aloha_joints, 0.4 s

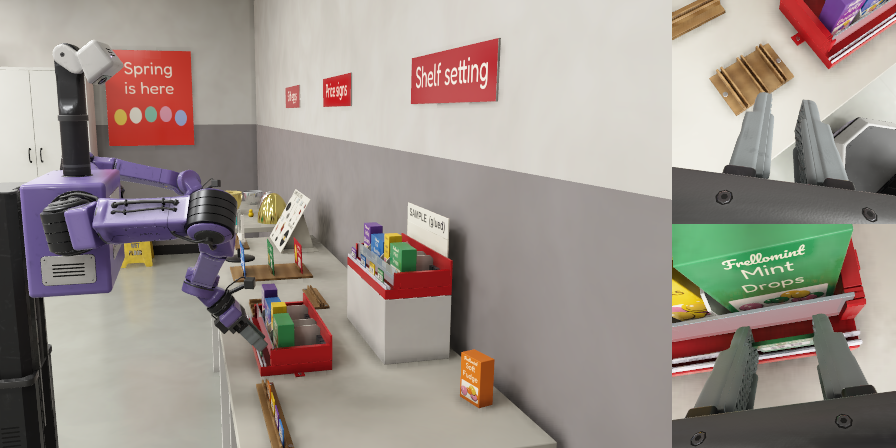R joints 100 25 48 124 8 83 98, 456 -83 68, 65 0 -76, 0 -100 0, 43. L joints 61 119 108 119 123 58 -79, 401 432 249, 49 -50 -71, -71 -70 0, 20. Torso joints 787. Base. Camera 293 -1560 628, 23 96 -18, 97 -24 0
[1.071, 2.084, 1.890, 2.081, 2.149, 1.014, -1.375, 0.22, 1.739, 0.440, 0.838, 2.165, 0.135, 1.441, 1.717, 0.46, 0.787, 0.000, 0.000, 0.000]

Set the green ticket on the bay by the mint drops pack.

[1.071, 2.084, 1.890, 2.081, 2.149, 1.014, -1.375, 0.22, 1.712, 0.428, 0.828, 2.143, 0.112, 1.437, 1.732, 0.42, 0.787, 0.000, 0.000, 0.000]
